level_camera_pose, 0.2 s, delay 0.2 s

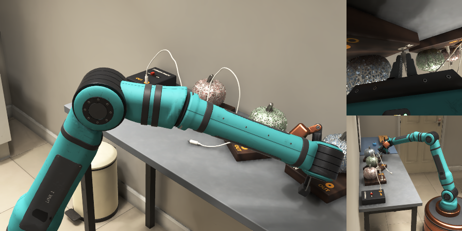R 407 713 1062, 10 54 84, -99 0 12, 11. Camera 1624, 2 48 88, 100 -3 0
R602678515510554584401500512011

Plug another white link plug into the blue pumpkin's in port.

R602682515510554584401500512000
